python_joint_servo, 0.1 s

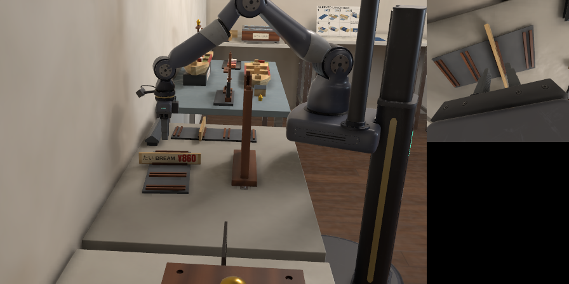R joints -36 62 61 0 57 10, 526 336 115, 0 0 -100, 44 -90 0, 34. Torso joints 517. Base. Camera -253 1674 635, 39 -86 -33, -91 -42 2
arm.servo_j([-0.624, 1.086, 1.063, 0.001, 0.995, 0.173])
arm.gripper.move(0.034)
torso.move(0.517)
base.move(0.000, 0.000, 0.000)

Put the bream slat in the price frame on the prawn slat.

arm.servo_j([-0.624, 1.115, 1.038, -0.001, 0.983, 0.173])
